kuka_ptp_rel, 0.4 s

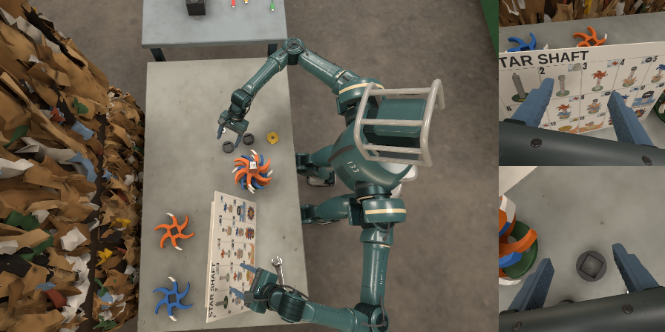R joints 78 48 -78 97 -90 60 -12, 546 -134 102, 30 49 -82, 85 -53 0, 72. L joints 101 79 -72 97 -80 73 -4, 511 396 316, 65 -30 -70, -42 -91 0, 66. Torso joints 279. Base. Camera 487 308 1332, -2 -26 -97, -100 4 1

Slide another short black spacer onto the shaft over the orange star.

R: PTP_REL {A1 -4.01, A2 -0.92, A3 -0.96, A4 -2.96, A5 -0.48, A6 -3.43, A7 -5.09}
R: GRIP(71.2)
L: PTP_REL {A1 -0.04, A2 0.01, A3 -0.02, A4 0.02, A5 -0.01, A6 -0.07, A7 0.00}
